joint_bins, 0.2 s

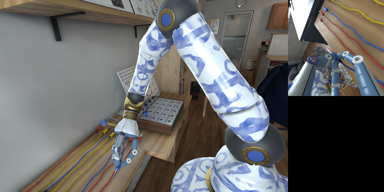R joints -6 30 -17 121 54 68 26, 403 116 64, -17 69 -71, 20 -68 -71, 10, tips 0 -11 145, 13 5 146, -13 5 147. Torso joints 523. Base. Camera 120 356 459, 53 -76 -39, -83 -56 -4

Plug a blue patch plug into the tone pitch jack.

132 117 127 125 118 137 118 0 128 128 128 128 128 128 128 128 128 128 128 128 128
